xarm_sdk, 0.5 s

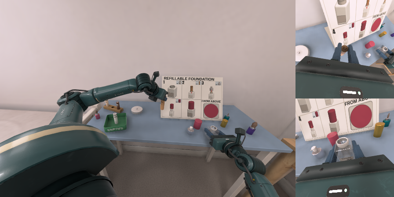R 633 96 798, 68 71 -21, 72 -69 0, 44. L 525 360 945, 76 3 -65, 4 -100 0, 20. Base. Head 44 27. Camera 94 64 1211, 63 62 -46, 70 -71 0
right.set_servo_cartesian([633.5, 95.5, 798.3, -179.5, -77.9, 45.8])
right.set_gripper_position(338)
left.set_servo_cartesian([524.7, 360.3, 945.0, 179.9, -49.6, 2.1])
left.set_gripper_position(158)
base.move(0.0, 0.0, 0.0)
head.move(44.5, 27.5)

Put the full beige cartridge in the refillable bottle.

right.set_servo_cartesian([633.5, 95.4, 798.0, -179.1, -77.8, 45.4])
right.set_gripper_position(158)
left.set_servo_cartesian([569.6, 239.0, 943.1, 179.9, -49.8, -11.5])
left.set_gripper_position(79)
base.move(0.0, 0.1, 0.0)
